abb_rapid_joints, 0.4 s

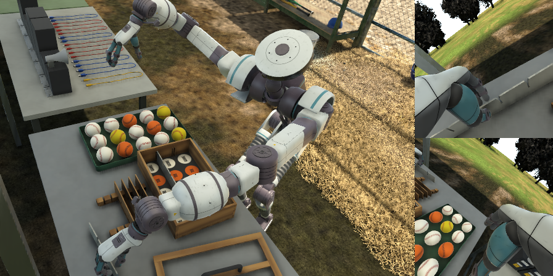R joints 95 104 -25 112 -84 84 -157, 533 -594 342, 1 0 -100, 99 -15 0, 119, tips 21 -14 152, 30 130 154, 6 130 155. L joints 130 5 -101 26 94 -47 10, 1134 51 62, 8 -1 -100, -97 23 -8, 17, tips 21 -39 153, 34 -77 154, 9 -77 155. Torso joints 259. Base. Camera 1471 595 1170, -62 -44 -65, -65 75 11
T_ROB_R: MoveAbsJ [95.1,103.9,-25.0,111.5,-84.1,83.5,-157.0], vmax, fine, tool0;
T_ROB_R: g_MoveTo 119.0;
T_ROB_R: Set_thumb [21.3,-13.6,151.9];
T_ROB_R: Set_index [29.9,129.6,153.6];
T_ROB_R: Set_middle [5.8,130.3,154.5];
T_ROB_L: MoveAbsJ [130.2,5.4,-101.3,26.3,94.4,-46.7,9.8], vmax, fine, tool0;
T_ROB_L: g_MoveTo 17.3;
T_ROB_L: Set_thumb [21.4,-39.2,152.8];
T_ROB_L: Set_index [33.6,-77.3,154.4];
T_ROB_L: Set_middle [8.7,-76.6,154.6];
Set_torso [258.9];
Set_base [0.0,0.0,0.0];

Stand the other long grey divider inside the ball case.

T_ROB_R: MoveAbsJ [95.1,103.9,-25.0,111.6,-84.1,83.5,-157.0], vmax, fine, tool0;
T_ROB_R: Set_thumb [21.2,-13.5,151.9];
T_ROB_R: Set_index [30.0,129.5,153.6];
T_ROB_R: Set_middle [5.7,130.2,154.5];
T_ROB_L: MoveAbsJ [129.0,5.7,-101.3,26.9,93.3,-45.4,10.6], vmax, fine, tool0;
T_ROB_L: g_MoveTo 18.6;
T_ROB_L: Set_thumb [21.4,-38.2,152.8];
T_ROB_L: Set_index [33.4,-76.4,154.2];
T_ROB_L: Set_middle [8.7,-77.6,154.5];
Set_base [-0.1,0.0,0.0];
